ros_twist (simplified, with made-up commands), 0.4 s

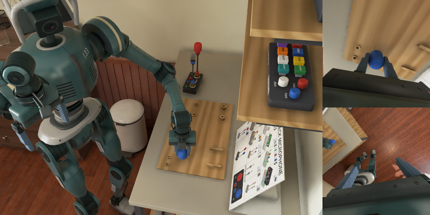R 321 -265 533, 0 0 -100, 0 -100 0, 110. L 447 184 53, 0 -1 -100, 85 53 0, 39. Base. Camera 931 -518 1152, -46 55 -69, 80 59 -6

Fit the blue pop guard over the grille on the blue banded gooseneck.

right_twist: {linear: {x: 0.000, y: 0.000, z: 0.000}, angular: {x: 0.00, y: 0.00, z: 0.00}}
right_gripper: {position: 0.110}
left_twist: {linear: {x: -0.083, y: 0.161, z: 0.150}, angular: {x: 0.00, y: 0.01, z: -0.04}}
left_gripper: {position: 0.031}
cmd_vel: {linear: {x: 0.000, y: 0.000}, angular: {z: 0.000}}
